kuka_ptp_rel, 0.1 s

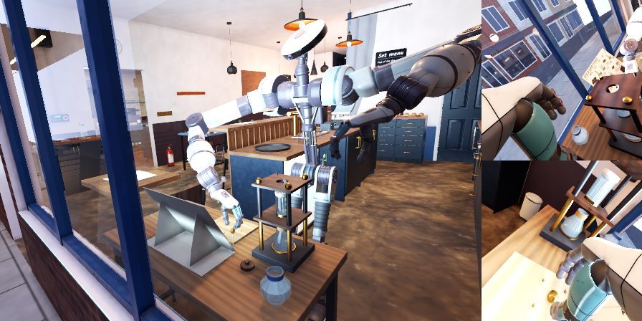R joints 75 52 -105 102 101 -30 -54, 514 -127 782, 1 5 -100, 5 100 5, 44, tips 21 26 153, 34 91 154, 9 90 154. L joints 33 109 -39 127 129 -21 -40, 487 393 1156, 19 -17 -97, -74 63 -26, 68, tips 21 -14 153, 34 -102 155, 9 -102 154. Torso joints 555. Base. Camera 1310 658 1338, -73 -65 -22, -65 76 -6

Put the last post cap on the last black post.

R: PTP_REL {A1 -0.73, A2 -0.43, A3 0.23, A4 -0.82, A5 0.20, A6 0.21, A7 -0.69}
R: GRIP(35.8)
R: SET_thumb({thumb_x 0.0, thumb_y 1.0, thumb_z 0.0})
R: SET_index({index_x 0.0, index_y -3.0, index_z 0.0})
R: SET_middle({middle_x 0.0, middle_y -4.0, middle_z 0.0})
L: PTP_REL {A1 0.07, A2 0.03, A3 -0.08, A4 0.03, A5 0.04, A6 0.02, A7 -0.05}
L: GRIP(67.9)
